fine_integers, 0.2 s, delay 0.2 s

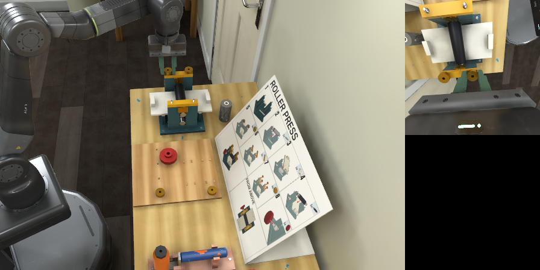R 615 -20 150, 0 0 -100, -91 41 0, 25. Base. Camera 198 -833 937, 37 52 -77, 85 -52 5
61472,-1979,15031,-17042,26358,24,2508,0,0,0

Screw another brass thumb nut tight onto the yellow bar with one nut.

61455,-1954,14953,-11312,29369,72,0,0,-5,-1
